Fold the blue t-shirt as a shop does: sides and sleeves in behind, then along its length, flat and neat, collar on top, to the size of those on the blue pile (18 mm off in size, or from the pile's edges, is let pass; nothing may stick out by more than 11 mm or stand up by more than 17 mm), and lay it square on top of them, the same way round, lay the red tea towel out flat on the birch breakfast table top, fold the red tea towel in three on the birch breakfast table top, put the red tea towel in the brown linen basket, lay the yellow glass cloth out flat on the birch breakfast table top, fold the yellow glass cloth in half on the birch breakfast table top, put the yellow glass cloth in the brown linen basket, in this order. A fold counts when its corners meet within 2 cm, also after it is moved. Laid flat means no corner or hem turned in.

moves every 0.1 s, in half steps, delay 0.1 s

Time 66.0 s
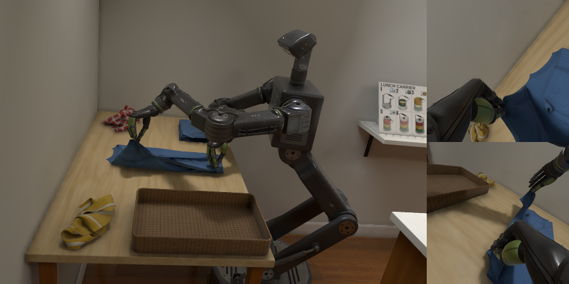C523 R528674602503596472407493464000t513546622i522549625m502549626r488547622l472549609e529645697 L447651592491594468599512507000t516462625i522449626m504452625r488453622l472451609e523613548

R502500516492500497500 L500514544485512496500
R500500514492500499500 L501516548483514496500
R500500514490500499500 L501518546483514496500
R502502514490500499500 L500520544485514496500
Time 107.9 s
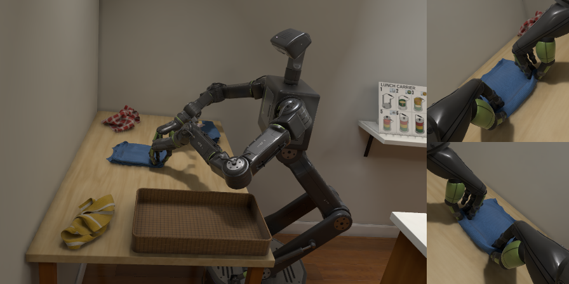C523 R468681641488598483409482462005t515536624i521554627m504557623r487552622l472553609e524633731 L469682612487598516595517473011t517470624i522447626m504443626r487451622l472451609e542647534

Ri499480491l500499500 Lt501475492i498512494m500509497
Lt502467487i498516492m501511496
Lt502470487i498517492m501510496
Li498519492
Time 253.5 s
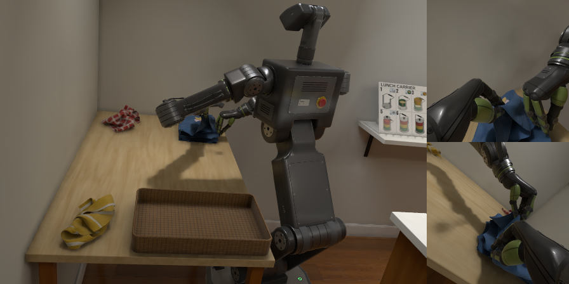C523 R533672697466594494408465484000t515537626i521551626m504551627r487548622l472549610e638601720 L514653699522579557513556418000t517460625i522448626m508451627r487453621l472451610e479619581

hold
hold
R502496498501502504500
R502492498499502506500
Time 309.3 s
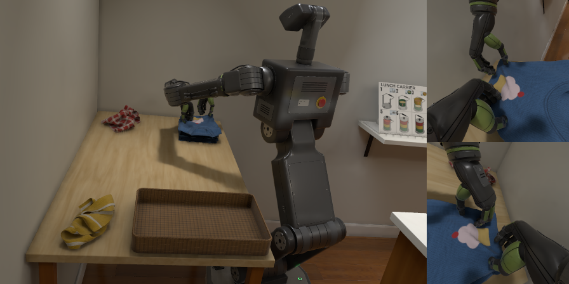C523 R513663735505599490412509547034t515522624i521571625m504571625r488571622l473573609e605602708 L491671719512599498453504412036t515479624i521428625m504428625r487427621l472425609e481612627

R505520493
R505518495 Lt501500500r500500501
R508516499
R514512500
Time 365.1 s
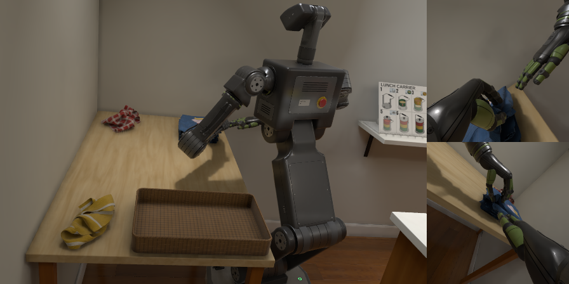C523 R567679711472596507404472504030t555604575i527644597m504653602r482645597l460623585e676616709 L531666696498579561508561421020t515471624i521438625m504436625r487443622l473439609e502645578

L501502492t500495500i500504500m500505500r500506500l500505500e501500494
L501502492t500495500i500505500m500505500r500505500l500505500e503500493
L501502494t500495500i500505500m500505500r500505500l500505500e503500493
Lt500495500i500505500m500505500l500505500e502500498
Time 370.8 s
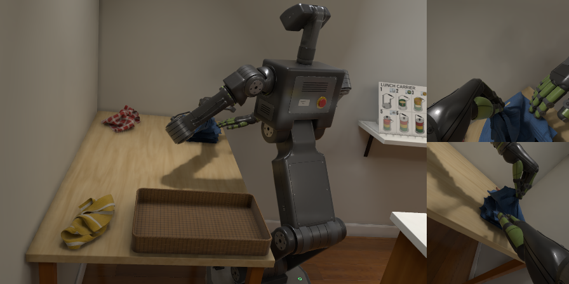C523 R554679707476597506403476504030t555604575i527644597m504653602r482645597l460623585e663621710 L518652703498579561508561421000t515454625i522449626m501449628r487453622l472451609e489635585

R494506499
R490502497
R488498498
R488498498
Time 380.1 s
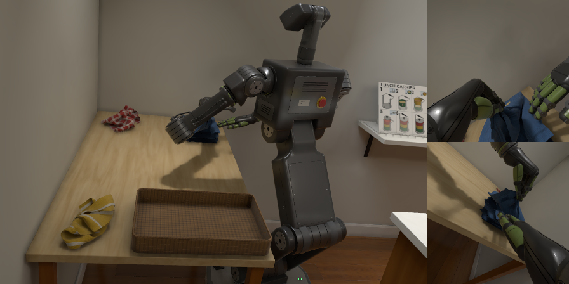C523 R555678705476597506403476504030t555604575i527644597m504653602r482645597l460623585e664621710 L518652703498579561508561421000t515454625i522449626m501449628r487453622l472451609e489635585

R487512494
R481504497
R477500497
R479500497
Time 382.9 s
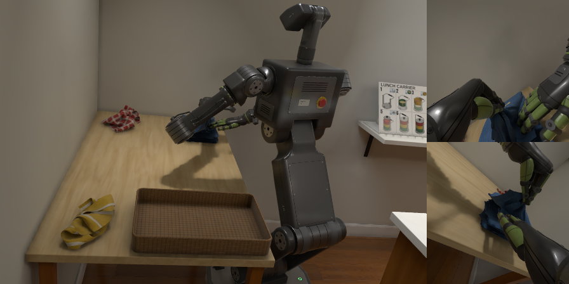C523 R543681703476597506403475505030t555604575i527644597m504653601r482645597l460623585e652625709 L518652703498579561508561421000t515454625i522449626m501449628r487453622l472451609e489635585

Rm500500501
hold
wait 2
R508496499
R514492500
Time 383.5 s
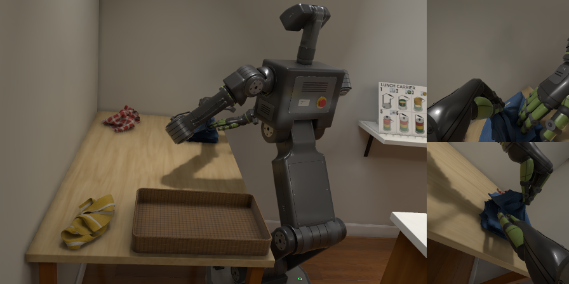C523 R543681703476597506403475505030t555604575i527644597m504653602r482645597l460623585e652625709 L518652703498579561508561421000t515454625i522449626m501449628r487453622l472451609e489635585

R518484501
R517474504
R519470505
R521474507
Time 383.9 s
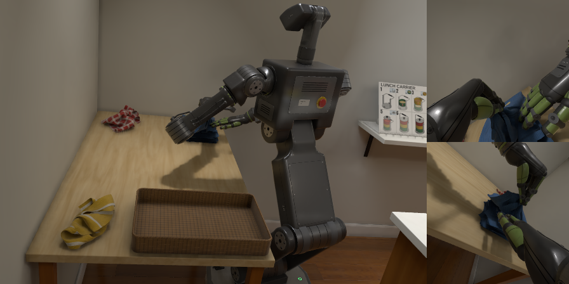C523 R546678704476597506403475504030t555604575i527644597m504653602r482645597l460623585e655624710 L518652703498579561508561421000t515454625i522449626m501449628r487453622l472451609e489635585

R527482506
R531488508
R532492509
R532496509
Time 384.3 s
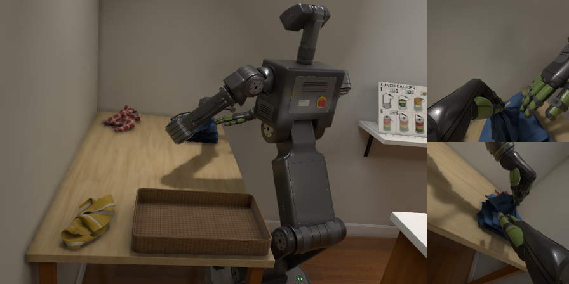C523 R551675706476597506403475504030t555604575i527644597m504653602r482645597l460623585e661620711 L518652703498579561508561421000t515454625i522449626m501449628r487453622l472451609e489635585

R534498509
R533496507
R531496508
R532500509
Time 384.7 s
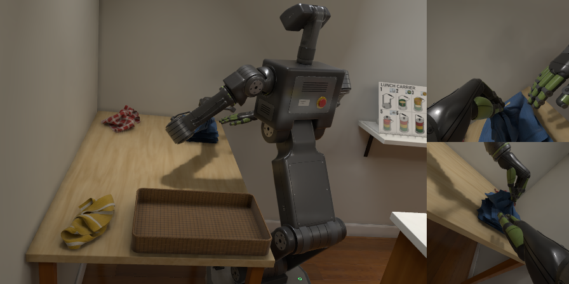C523 R558674708476597506403475504030t555604575i527644597m504653602r482645597l460623585e667617711 L518652703498579561508561421000t515454625i522449626m501449628r487453622l472451609e489635585

R532502509
R531504508
R529504506
R525506506
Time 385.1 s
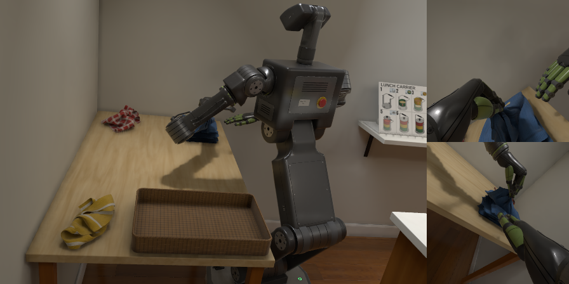C523 R565675710476597506403475504030t555604575i527644597m504653602r482645597l460623585e673614711 L518652703498579561508561421000t515454625i522449626m501449628r487453622l472451609e489634585

R517504506
R511502504
R506500501
hold
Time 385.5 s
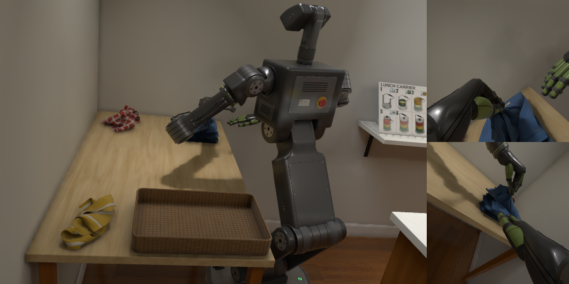C523 R568676711476597506403475504030t555604575i527644597m504653602r482645597l460623585e676613710 L518652703498579561508561421000t515454625i522449626m501449628r487453622l472451609e489635585

hold
R493496497 L500496500
R488494498 L498494500
R480490499 L496492501
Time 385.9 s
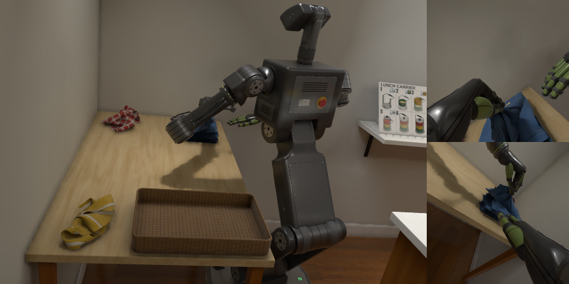C523 R568676711476597506403475504030t555604575i527644597m504653602r482645597l460623585e676613710 L518652703498579561508561421000t515454625i522449626m501449628r487453622l472451609e489634585

R474490500 L494492501
R469490498 L494492501
R469490498 L494492501
R471492498 L494490503
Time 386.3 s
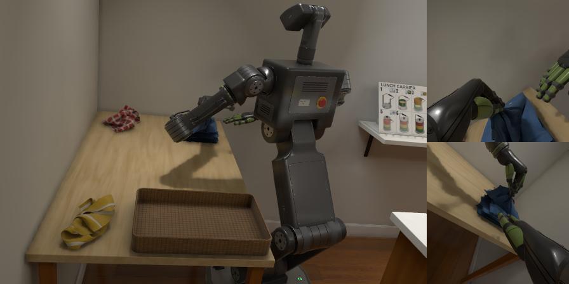C523 R563674711476597506403476504030t555604575i527644597m504653602r482645597l460623585e671614712 L517651704498579561508561421000t515454625i522449626m501449628r487453622l472451609e488633585

R471496498 L494490503
R469498498 L494492503
R469498498 L494492501
R471500498 L494490501
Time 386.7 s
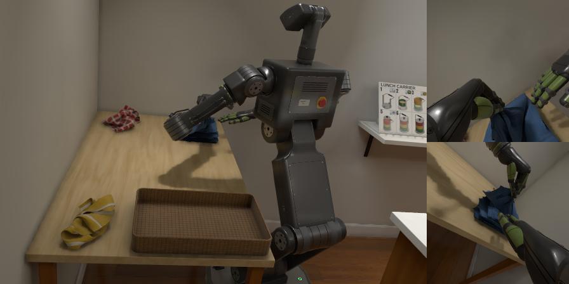C523 R556674711476597506403476504030t555604575i527644597m504653602r482645597l460623585e665615713 L515650705498579561508561421000t515454625i522449626m501449628r487453622l472451609e487632586

R471500498 L494490503
R471502498 L497492505
R472504500 L496492503
R475510498 L494492503
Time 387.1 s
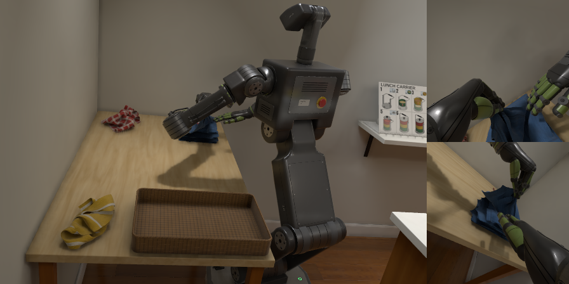C523 R549674711476597506403476504030t555604575i527644597m504653602r482645597l460623585e659617713 L514648706498579561508561421000t515454625i522449626m501449628r487453622l472451609e486631587

R481518495 L494492503
R487524494 L494492503
R491524491 L494492503
R494520487 L496492503
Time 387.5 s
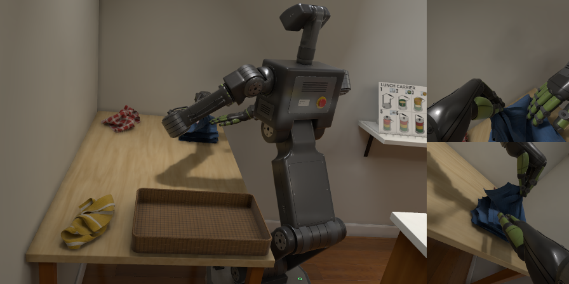C523 R544679710476597506403476504030t555604575i527644597m504653602r482645597l460623585e654620713 L512647706498579561508561421000t515454625i522449626m501449628r487453622l472451609e485630587

R495512482 L498494502
R498506484 L498494502
R500502488
hold
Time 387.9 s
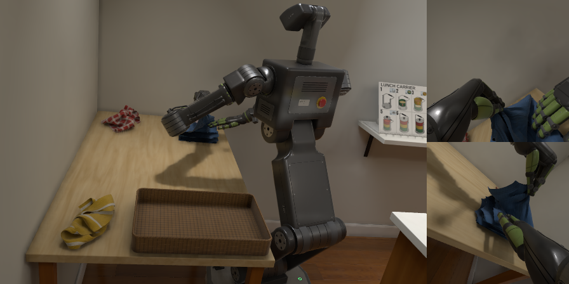C523 R543682707476597506403476505030t555604575i527644597m504653602r482645597l460623585e652623711 L511646707498579561508561421000t515454625i522449626m501449628r487453622l472451609e484629588

hold
hold
R501498492
R500498484
R500498474
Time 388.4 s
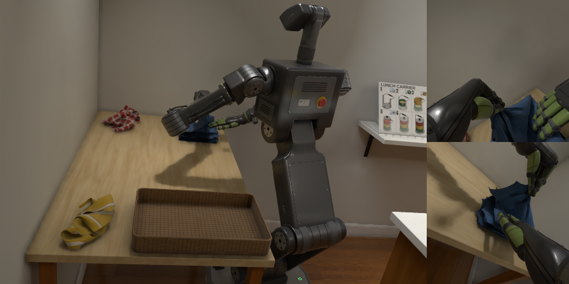C523 R543682707476597506403475505030t555604575i527644597m504653602r482645597l460623585e652624710 L511646707498579561508561421000t515454625i522449626m501449628r487453622l472451609e484629588

R502496469
R504486475
R508476485
R514472498
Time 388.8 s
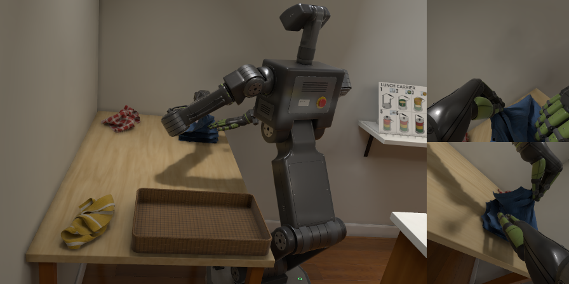C523 R543681701476597506403476505030t555604575i527644597m504653602r482645597l460623585e653627709 L511646707498579561508561421000t515454625i522449626m501449628r487453622l472451609e484629588

R521476507
R528480512 L502496500
R530486512
R530490514
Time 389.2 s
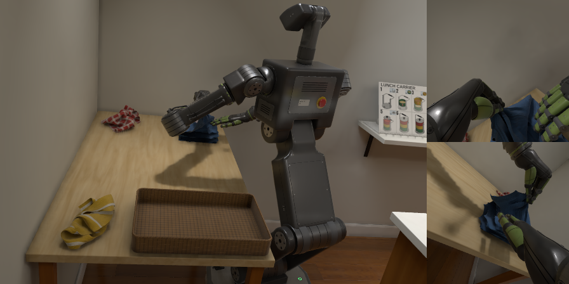C523 R547676702476597506403475504030t555604575i527644597m504653602r482645597l460623585e657624710 L511646707498579561508561421000t515454625i522449626m501449628r487453622l472451609e484629588

R530492514
R532494513
R532494513
R532494513
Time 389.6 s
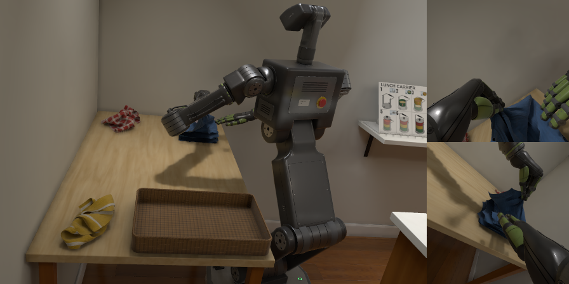C523 R553675705476597506403475504030t555604575i527644597m504653602r482645597l460623585e663620711 L511646707498579561508561421000t515454625i522449626m501449628r487453622l472451609e484629588

R532496513
R532498513
R532500513
R530502512
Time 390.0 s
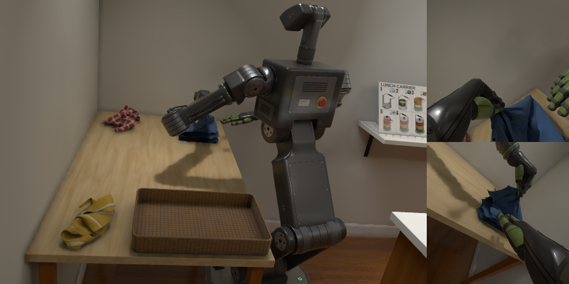C523 R560674708476597506403475504030t555604575i527644597m504653602r482645597l460623585e669617711 L511646707498579561508561421000t515454625i522449626m501449628r487453622l472451609e484629588

R530504512
R528504512
R524504511
R517504508
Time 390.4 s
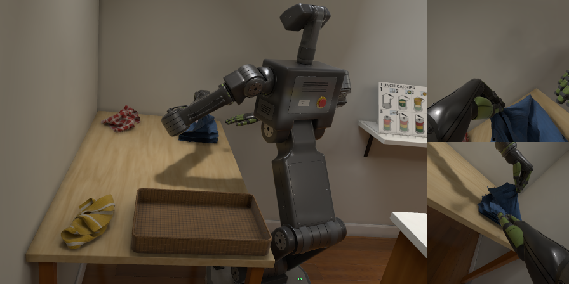C523 R565675711476597506403475504030t555604575i527644597m504653602r482645597l460623585e674614710 L511646707498579561508561421000t515454625i522449626m501449628r487453622l472451609e484629588

R511504504e503488504
R506500501e499488506
hold
hold
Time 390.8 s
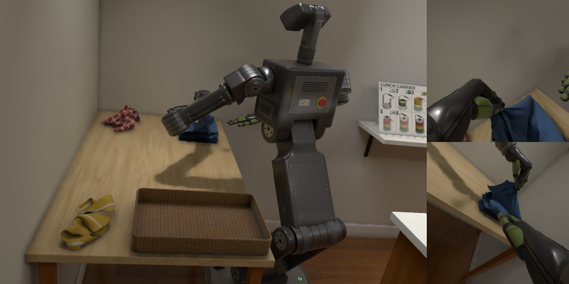C523 R568676713476597506403475504030t555604575i527644597m504653602r482645597l460623585e676611711 L511646707498579561508561421000t515454625i522449626m501449628r487453622l472451609e484629588

hold
L507504495
L513510490
L520516487
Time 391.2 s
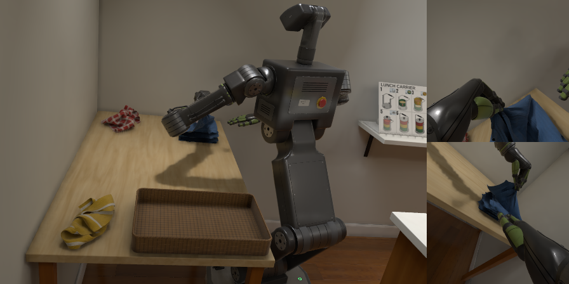C523 R568676712476597506403476504030t555604575i527644597m504653602r482645597l460623585e676611711 L512647707498579561508561421000t515454625i522449626m501449628r487453622l472451609e484629588

L524520484
L528522484
L530522483
L530520483e519518489
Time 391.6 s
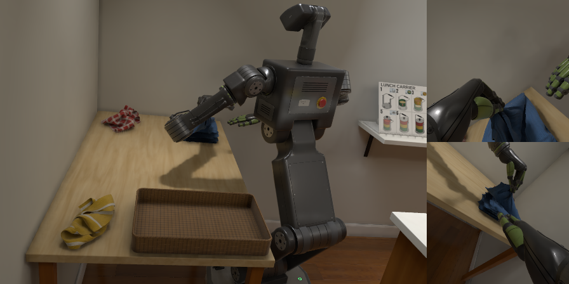C523 R568676712476597506403476504030t555604575i527644597m504653602r482645597l460623585e676611711 L517651704498579561508561421000t515454625i522449626m501449628r487453622l472451609e488633586

L530520481e518516487
L530518481e520518487
L528520482e522518487
L528520484e522518487
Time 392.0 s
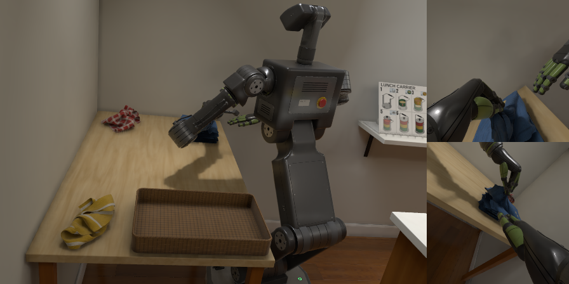C523 R568676712476597506403476504030t555604575i527644597m504653602r482645597l460623585e676611711 L523656700498579561508561421000t515454625i522449626m501449628r487453622l472451609e492637583

L526522484e524518486
L524526484e524518484
L520528485e524516484
L516528486e522514485
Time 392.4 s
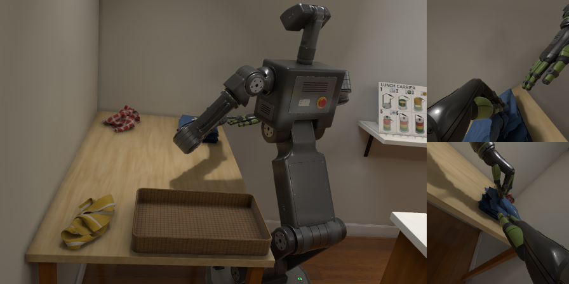C523 R568676712476597506403476504030t555604575i527644597m504653602r482645597l460623585e675611711 L528661697498579561508561421000t515454625i522449626m501449628r487453622l472451609e497641580

L510524488e518510487
L507516491e513506490
L505510493e509504493
Le506502497
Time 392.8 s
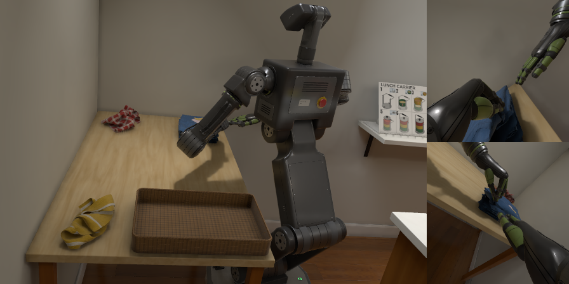C523 R568676712476597506403476504030t555604575i527644597m504653602r482645597l460623585e675611711 L530666695498579561508561421000t515454625i522449626m501449628r487453622l472451609e501644577

L502502498
hold
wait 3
L500496500i497520491r500499500
Lt503479491i498512495m503507495r500495501l499495501
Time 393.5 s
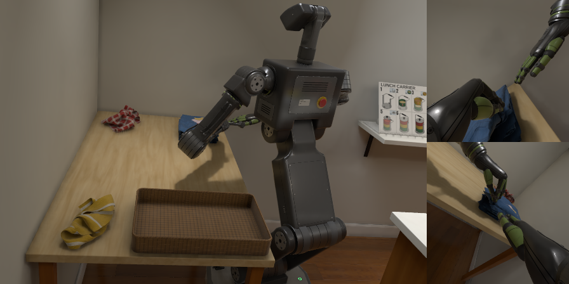C523 R568676712476597506403476504030t555604575i527644597m504653602r482645597l460623585e675611711 L530667695498579561508561421000t515454625i522449626m501449628r487453622l472451609e502644576

L500494502t501503499i500497499m503495498r500490500l499489501
L500494502t500517500i500490499m502488498r499483500l500483500
L501494504t500515500i499488500m501488499r500487500l501485499
L501492506t500518500m501488499r501492500
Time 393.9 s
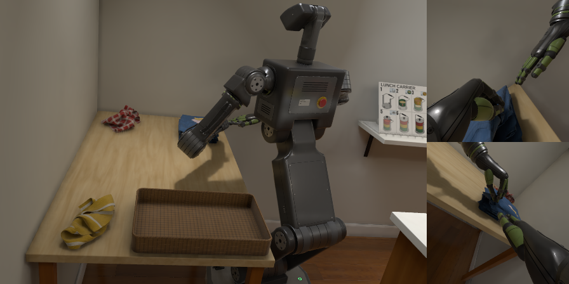C523 R568676712476597506403476504030t555604575i527644597m504653602r482645597l460623585e675611711 L530666695498579561508561421000t515455624i522447626m503446627r487447622l471444610e502644577

L501490508t500508499i499493500m501494499r501495500
L499490508t500503500
L499492506m500500501
L499494504m500501500
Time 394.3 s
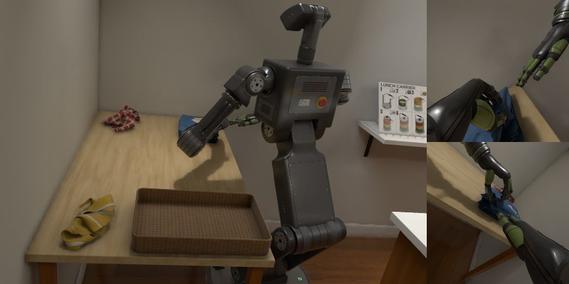C523 R568676712476597506403476504030t555604575i527644597m504653602r482645597l460623585e675611711 L530665697498579561508561421024t515473624i521435625m504434625r488434622l472432609e501644579

L500496500m500501500
L501498494
L502498488
L504498485
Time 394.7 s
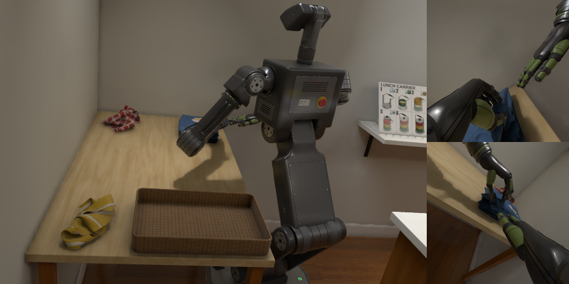C523 R568676712476597506403476504030t555604575i527644597m504653602r482645597l460623585e675611711 L530664698498579561508561421023t515472625i521434625m504434625r488434622l472432609e501644579

L504498483
L503500481
L503500479
L503498481e498494484
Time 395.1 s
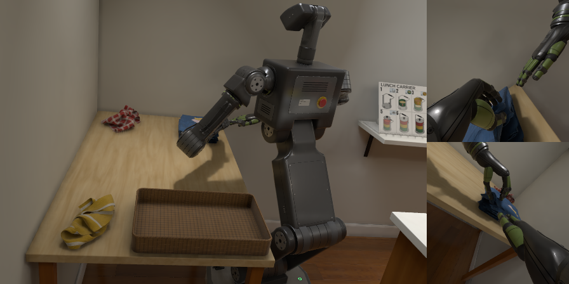C523 R569676712476597506403476504030t555604575i527644597m504653602r482645597l460623585e675611711 L530664694498579561508561421023t515472625i521434625m504434625r488434622l472432609e501643576

L504498483e498494486
L502498484e500496486
L502498486e500498488
L501498490e501498492
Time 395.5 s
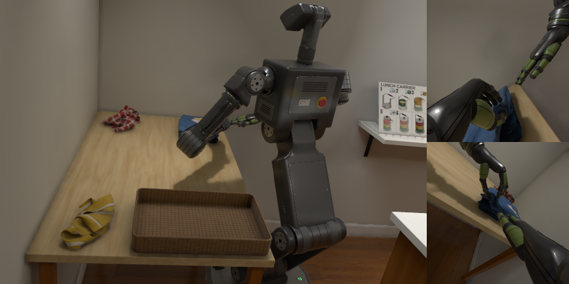C523 R568676712476597506403476504030t555604575i527644597m504653602r482645597l460623585e675611711 L531664691498579561508561421023t515472625i521434625m504434625r488434622l472432609e501642573

Le501498496
L502498498
hold
hold
L500494500496500501500t500506500i500494500m500494500r500494500l500494500
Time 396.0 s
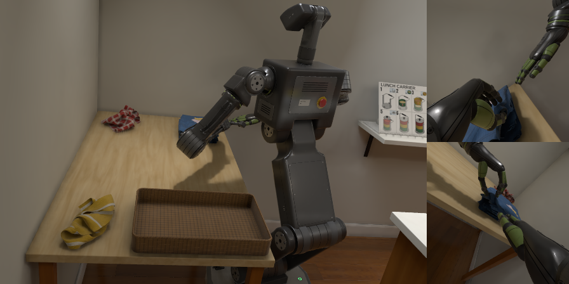C523 R568676712476597506403476504030t555604575i527644597m504653602r482645597l460623585e675611711 L531664690498579561508561421023t515472625i521434625m504434625r488434622l472432609e501642572

L500490500488500502500t500517500i500483500m500486500r500483500l500483500
L498486502480500501500m500486500
L496484503476500502500m500488500l500489500
L496482503474500502500i500496500
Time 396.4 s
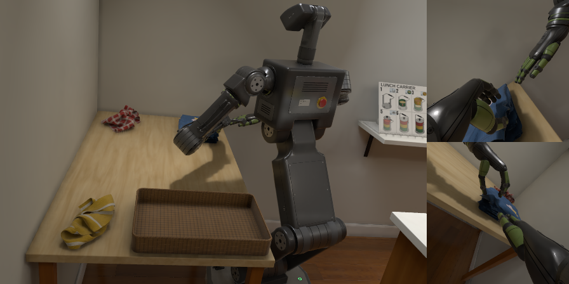C523 R568676712476597506403476504030t555604575i527644597m504653602r482645597l460623585e675611711 L531663690497584554508554416048t515485625i521421625m504423625r488420622l472418609e497640576

L496484503472500500500e464480556
L498486502472500500500e470482557
R502498498 L498488502472500502500
L499490504472500502500
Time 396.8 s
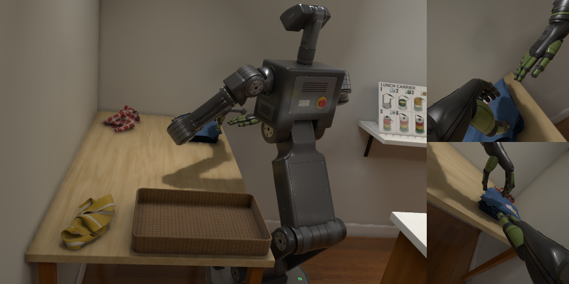C523 R568676712476597506403476504030t555604575i527644597m504653602r482645597l460623585e675611711 L530661690496593536508536407057t515489625i521417625m504417625r488417622l472415609e490636587

L499494506472500500500
L499496506474500500500
L499496508474498500500
L497496508472498500500
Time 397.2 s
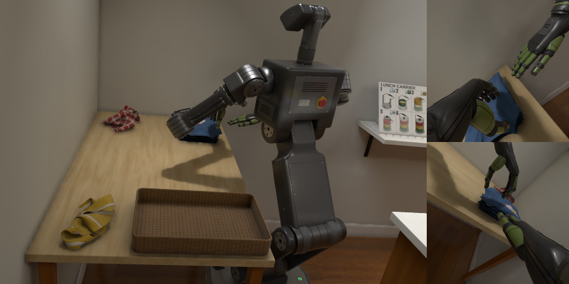C523 R569676712476597506403476504030t555604575i527644597m504653602r482645597l460623585e676611711 L529660691496599516507517402057t515489625i521417625m504417625r488417622l472415609e488635599

L497496510472500500500
L498498512474500502500
L498498512474498502500
L497496510476498502500
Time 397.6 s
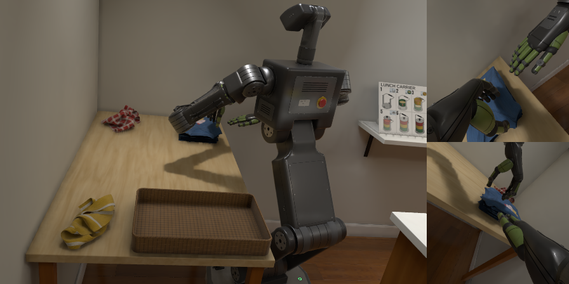C523 R569676712476597506403476504030t555604575i527644597m504653602r482645597l460623585e676611711 L529660693495600496508496400057t515489625i521417625m504417625r488417622l472415609e489633611

L497496508480498501500
L499498506486498500500
L501500504490500499500
L500508502
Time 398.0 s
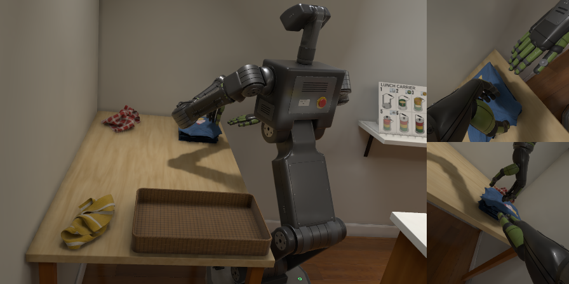C523 R569676712476597506403475504030t555604575i527644597m504653602r482645597l460623585e676611711 L528660694495598481509481402057t515489625i521417625m504417625r488417622l472415609e491632620

R500498498 L500518500
L500522498
L499520494
L503514490
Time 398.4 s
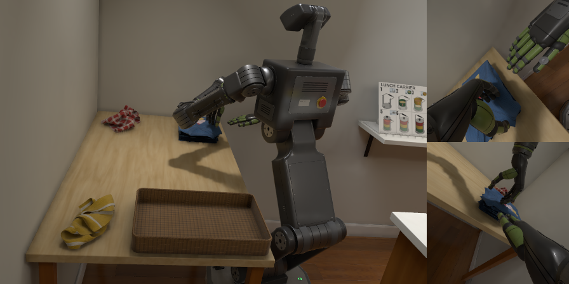C523 R569676712476597506403475504030t555604575i527644597m504653602r482645597l460623585e676611711 L528663695495597478509479403057t515489625i521417625m504417625r488417622l472415609e492633620

L504510485
L506504483
L505502481
L505500481
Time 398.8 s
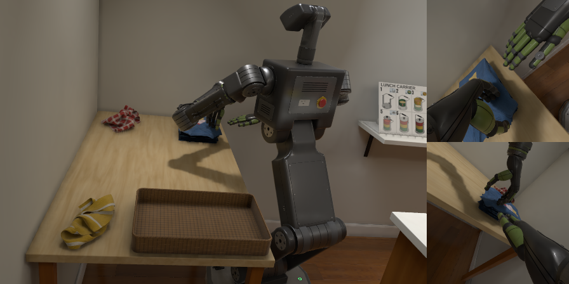C523 R569676712476597506403475504030t555604575i527644597m504653602r482645597l460623585e676611711 L529666692495598478509479403057t515489625i521417625m504417625r488417622l472415609e492634618

L505500481
L505498481
L505498479
L505498481
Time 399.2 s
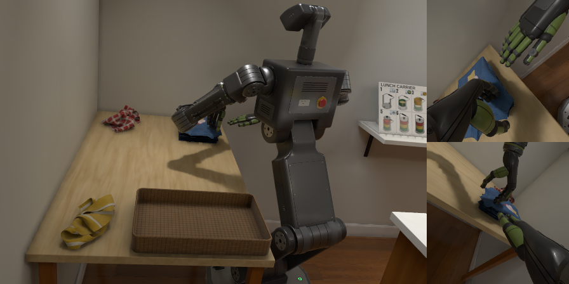C523 R569676712476597506403475504030t555604575i527644597m504653602r482645597l460623585e676611711 L530666689495598479509479403057t515489625i521417625m504417625r488417622l472415609e491634615

L506498483
L506498485
L504498487
L503498492
